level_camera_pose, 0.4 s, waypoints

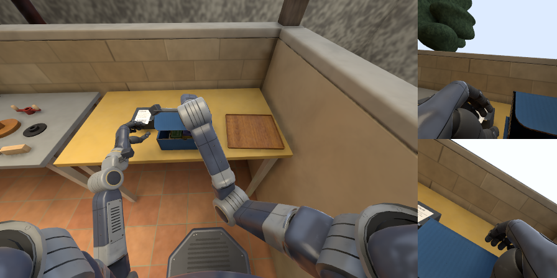R -95 375 440, -19 92 33, -5 -35 94, 67, tips 15 6 124, 21 88 125, 4 88 125, -13 88 122, -27 90 109. L -267 422 398, 41 49 77, 56 53 -64, 24, tips 15 -27 125, 21 -66 126, 4 -66 125, -12 -67 121, -28 -69 109. Base. Head -2 50. Camera 582, 0 77 64, 100 0 0
R476594360481592533495465594067t500500500i500500500m500500500r500500500l500500500 L433606349541549577556553436024t500500500i500500500m500500500r500500500l500500500 B500500500 E500500

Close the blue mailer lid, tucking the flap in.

R476596361481592533495465594067 L431604348538564567530560426024 E499500
